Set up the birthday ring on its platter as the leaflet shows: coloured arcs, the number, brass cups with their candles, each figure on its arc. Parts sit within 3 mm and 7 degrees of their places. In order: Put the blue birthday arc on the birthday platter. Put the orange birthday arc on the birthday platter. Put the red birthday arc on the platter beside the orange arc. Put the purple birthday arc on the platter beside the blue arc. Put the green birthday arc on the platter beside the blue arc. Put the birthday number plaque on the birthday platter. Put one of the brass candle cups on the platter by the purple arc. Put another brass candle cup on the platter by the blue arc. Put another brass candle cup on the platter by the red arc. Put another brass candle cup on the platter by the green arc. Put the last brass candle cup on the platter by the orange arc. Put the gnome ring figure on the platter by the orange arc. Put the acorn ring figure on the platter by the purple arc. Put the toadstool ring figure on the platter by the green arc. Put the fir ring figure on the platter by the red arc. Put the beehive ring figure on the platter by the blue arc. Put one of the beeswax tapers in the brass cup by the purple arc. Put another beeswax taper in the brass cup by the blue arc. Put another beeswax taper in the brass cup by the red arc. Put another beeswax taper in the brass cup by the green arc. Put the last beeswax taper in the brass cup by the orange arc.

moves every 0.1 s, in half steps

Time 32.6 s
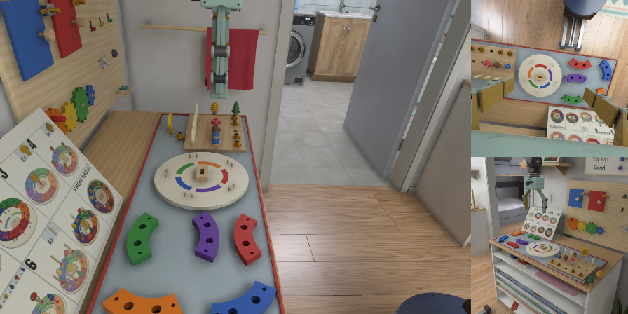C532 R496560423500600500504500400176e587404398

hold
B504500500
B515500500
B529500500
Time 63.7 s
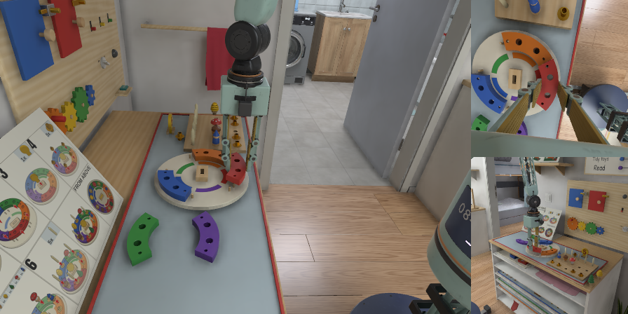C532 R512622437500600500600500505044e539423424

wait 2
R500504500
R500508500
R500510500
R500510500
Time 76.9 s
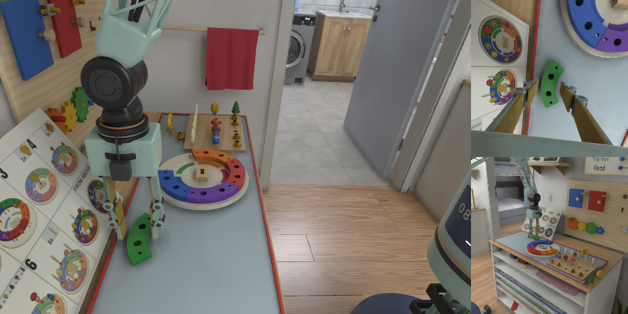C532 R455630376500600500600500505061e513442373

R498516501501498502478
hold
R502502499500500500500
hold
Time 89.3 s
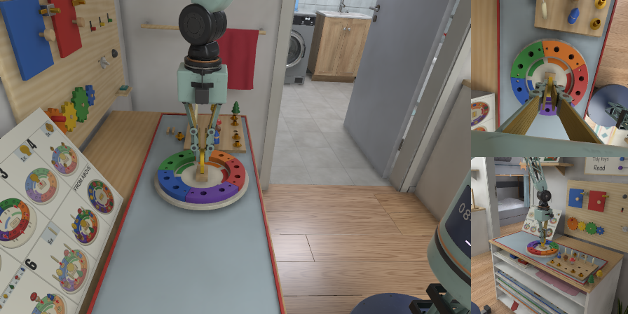C532 R486615436500600500600500504008e534425416

R500510500
R500510500
R500512500
R500512500
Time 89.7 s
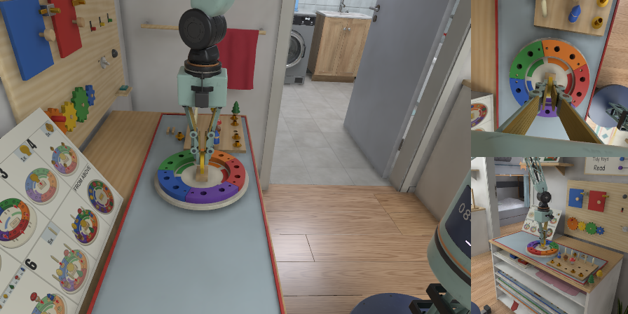C532 R486618436500600500600500505008e533427417

R500512500
R500508500
hold
hold
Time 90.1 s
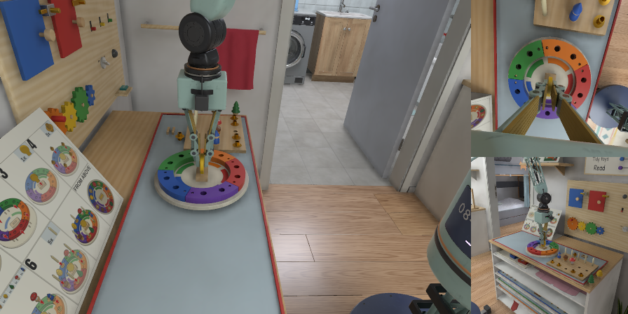C532 R486619436500600500600500505008e532428417

R500502500500500500513
hold
hold
hold
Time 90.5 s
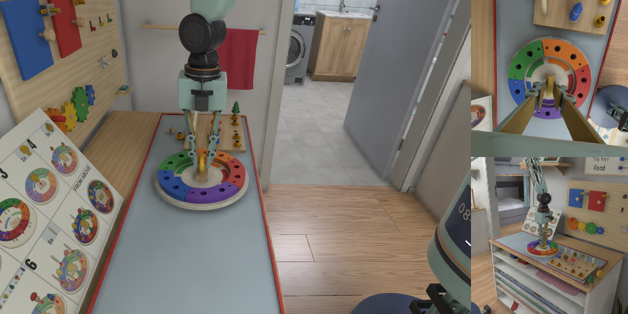C532 R486620436500600500600500505022e532428417

hold
R500498500
R500494500
R500488500
R502480499
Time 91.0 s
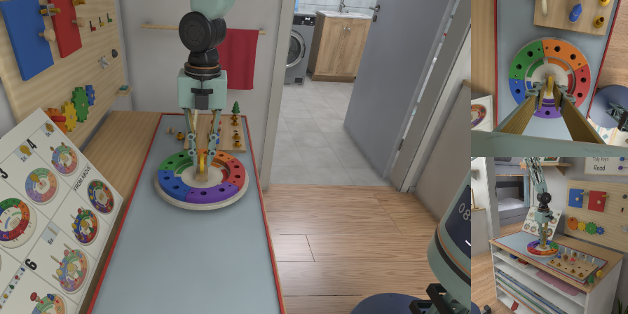C532 R486618436500600500600500505022e533427417

R500466500
R501450502500500500506
R506454511
R513472525
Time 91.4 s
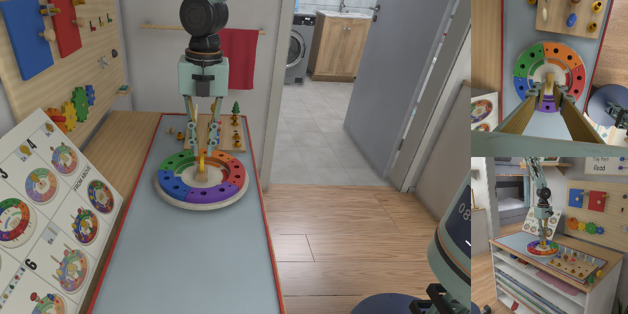C532 R487609437499600500600501505025e538420416

R522490546
R534496567
R546500586
R554502600
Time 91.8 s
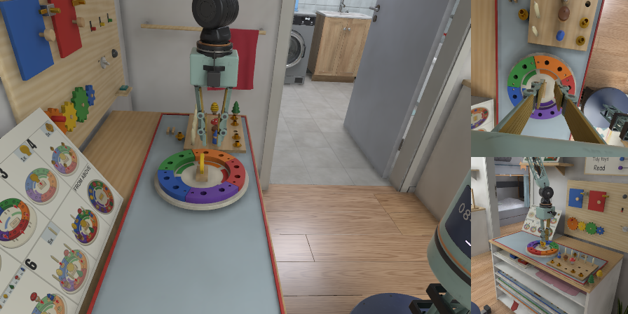C532 R493608450499600499600501505028e543419425

R556500606502500499500
R557500607
R555502601
R551506596
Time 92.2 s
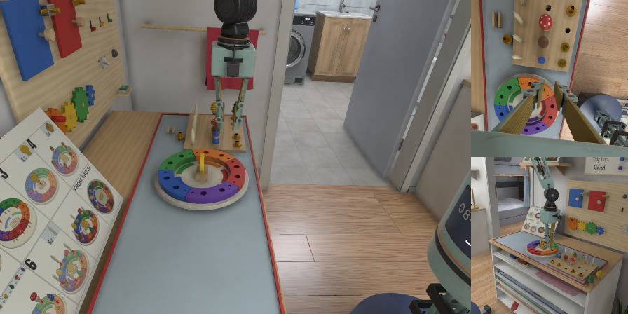C532 R505608472499600499600501505028e552420440

R543520578
R532538556
R519552536
R507556517
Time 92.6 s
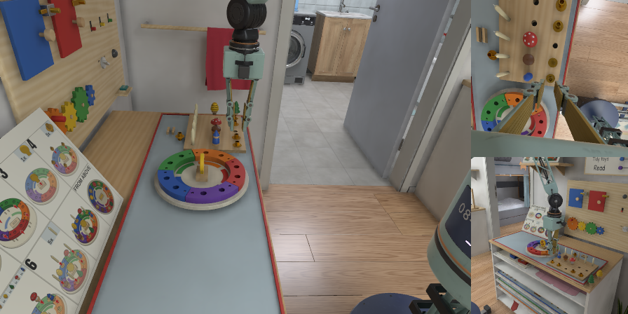C532 R512615485500600499600500505028e554426451

R502544506
R500528500
R502512499
hold
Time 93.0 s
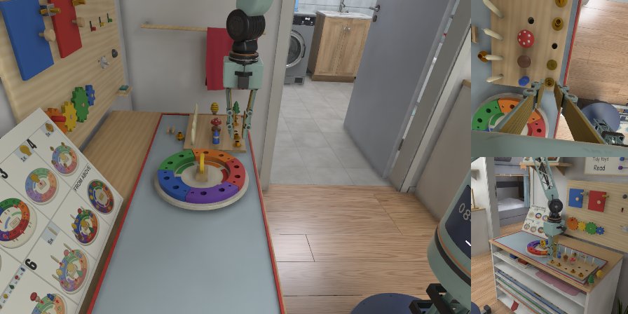C532 R512622486500600500600500505028e552431453

R500504500
hold
hold
hold
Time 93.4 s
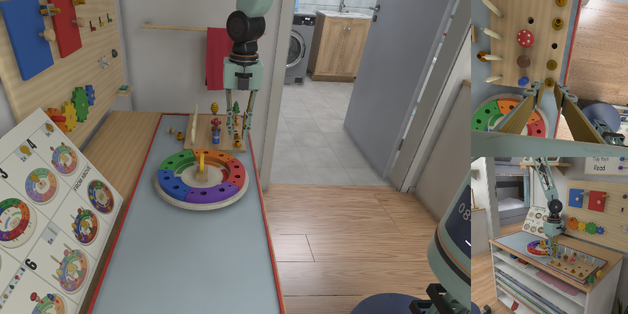C532 R512622486500600500600500505028e552431453

R500506500
R499516498
R499526498
R500530500
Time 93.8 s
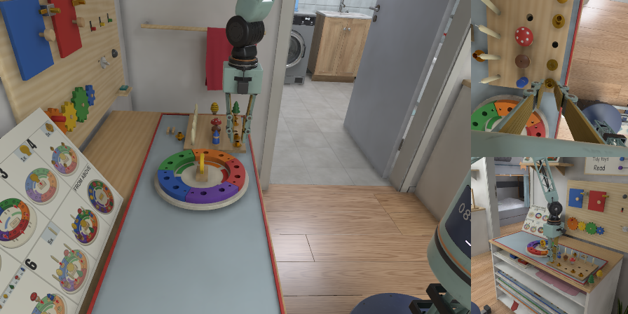C532 R512626486500600500600500505028e550434454

R500524500
R500516500500500500482
hold
hold
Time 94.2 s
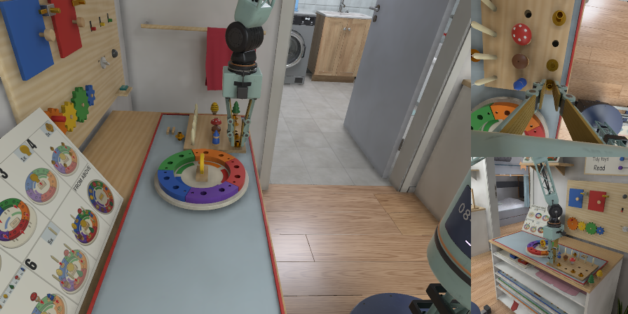C532 R512629486500600500600500505015e549437455

hold
hold
hold
R500500500500500500493
hold
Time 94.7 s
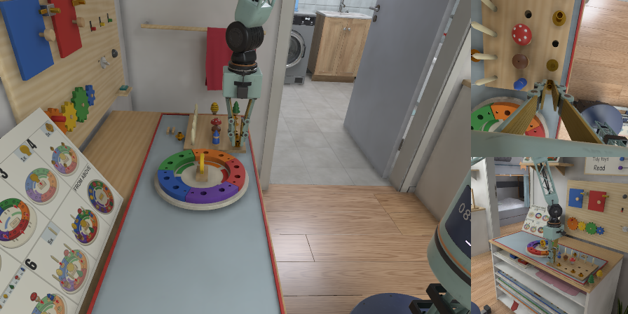C532 R512629486500600500600500505014e549437455

R500498500
R500488500
R499474498
R497450490
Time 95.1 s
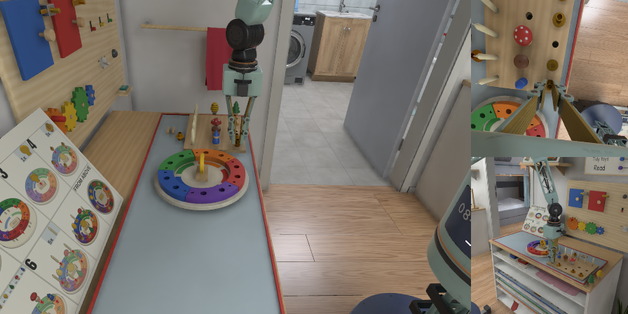C532 R512626486500600500600500505014e550434454

R493430478
R487420452
R477430428
R469456401
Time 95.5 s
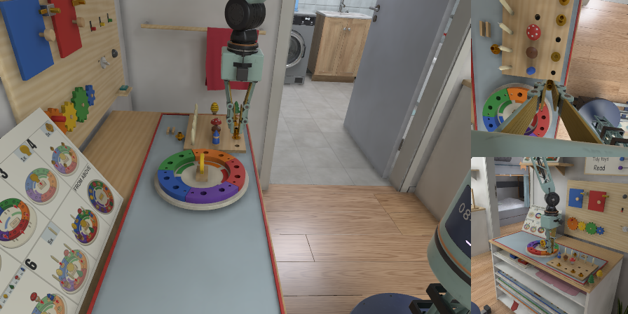C532 R509611477499600501600501504014e553422444

R464480387
R461496377
R462498374
R463500376
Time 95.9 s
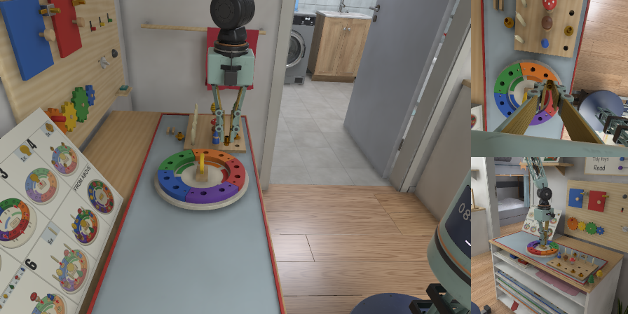C532 R502609452500600502600500505014e545417426

R463500376
R461502377
R461502380
R466502391
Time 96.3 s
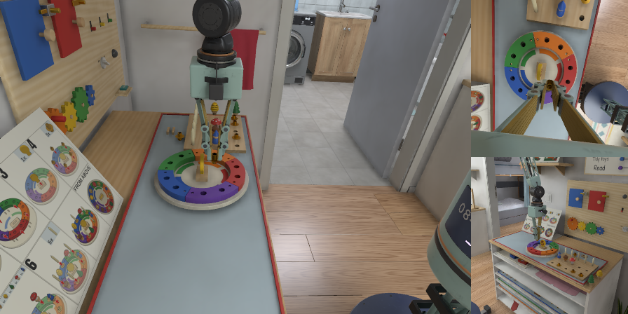C532 R494609426501600502600499505014e538416408

R473504406
R480514433
R486528458
R493538480
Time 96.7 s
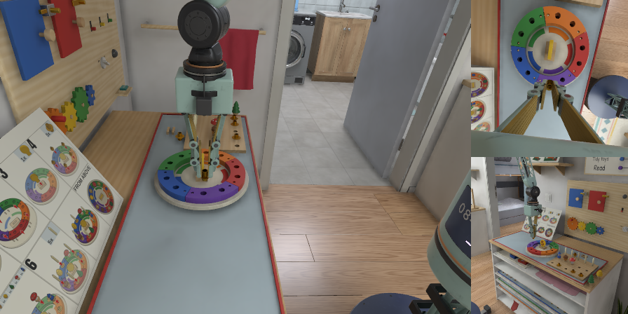C532 R489611411501600501600499505014e533418398

R498540494
R500530500
R498516501
R500508500
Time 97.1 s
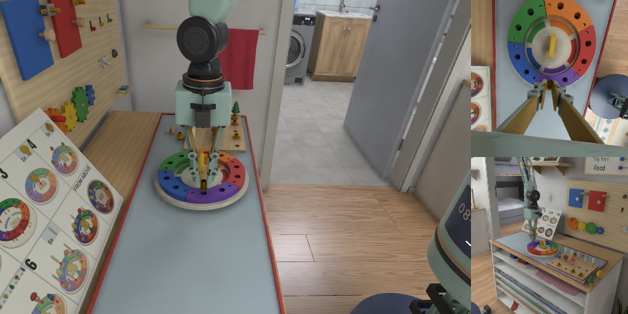C532 R489618410500600500600500505014e530423399

hold
hold
hold
hold
hold
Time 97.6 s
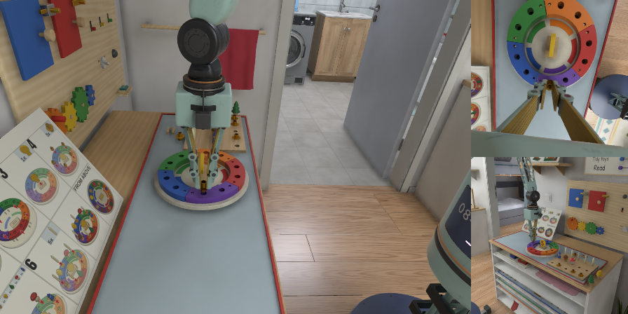C532 R489618410500600500600500505014e530423399

R500504500
R500506500
R500510500
R500510500
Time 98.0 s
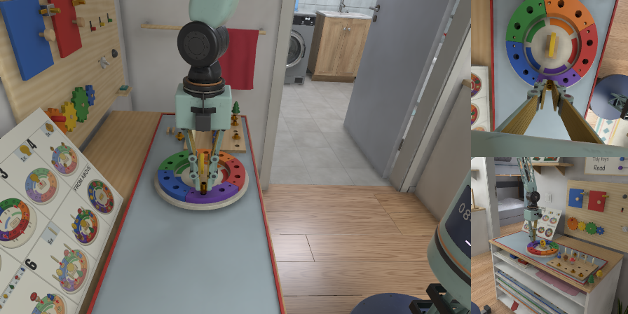C532 R489620410500600500600500505014e529424399

R498512501
R498510501
R500510500
R500510500
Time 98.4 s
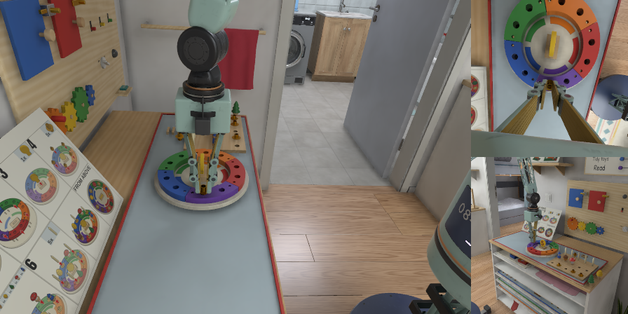C532 R489622410500600500600500505014e528426400

R500510500
R500510500
hold
hold
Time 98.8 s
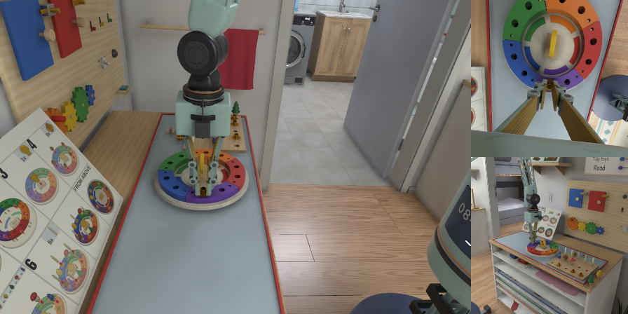C532 R489624410500600500600500505014e527428400

hold
hold
R500502500500500500511
hold
hold
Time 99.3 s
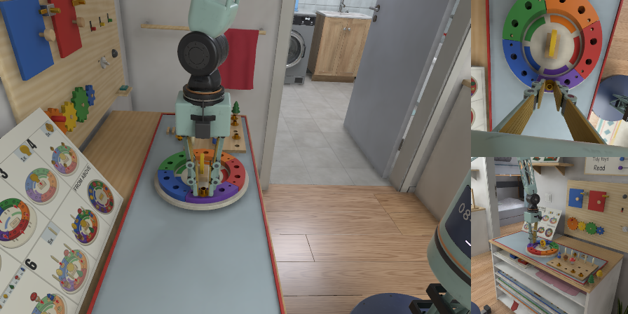C532 R489624410500600500600500505025e526428400

hold
hold
R500496500
R500494500
R500486500
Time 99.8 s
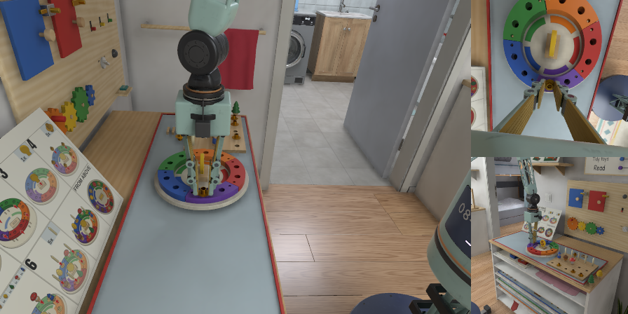C532 R489623410500600500600500505025e527427400

R501476502
R503454508
R505438521500500500503
R511440542
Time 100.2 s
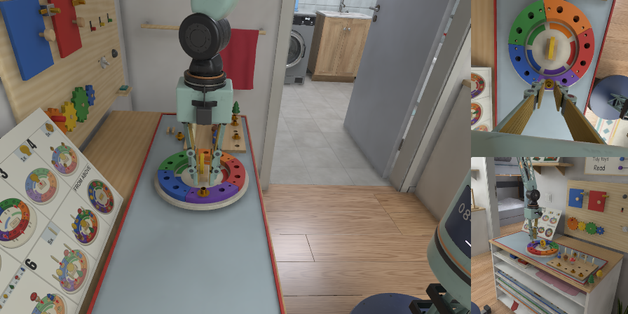C532 R489614412500600500600500505025e532420400

R518456564
R522478591
R527492607
R528500616
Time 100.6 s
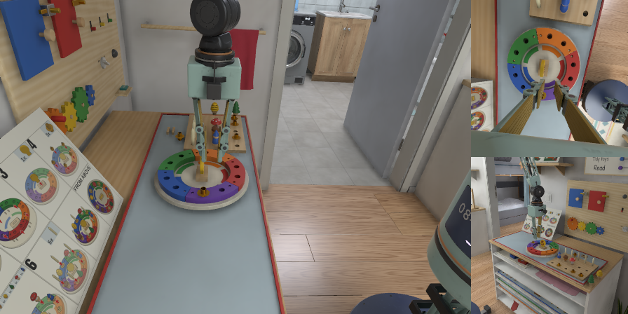C532 R494608429500600499600500505028e540416412

R530500617
R531500619
R530500622
R529500620
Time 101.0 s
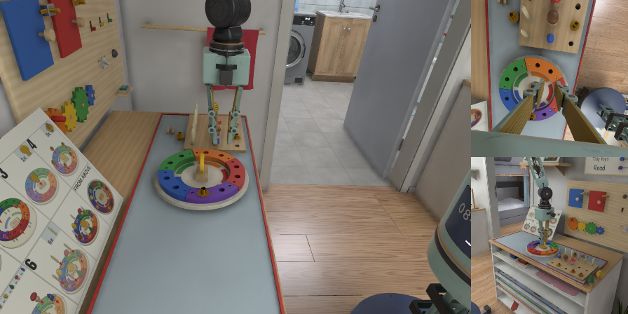C532 R500608455500600498600500505028e546418429

R531502619
R531502619
R531502619
R529502613
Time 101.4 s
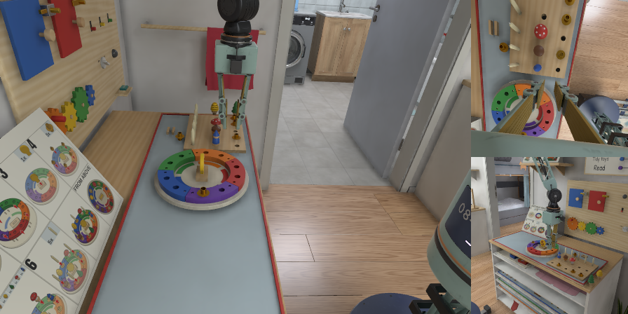C532 R507608480500600498600500505028e554422445

R526510603
R521526582
R515542561
R508554534
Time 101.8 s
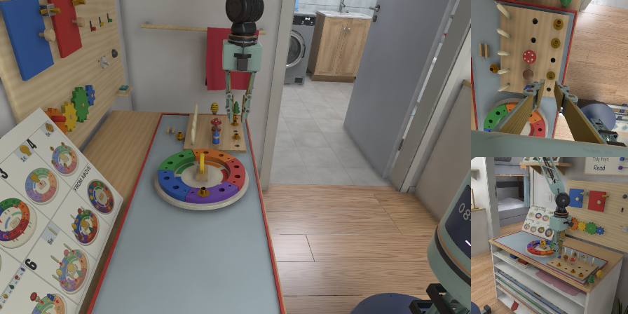C532 R511613498500600498600500505028e557428457

R502556516
R500542503
R500524500
R499508498
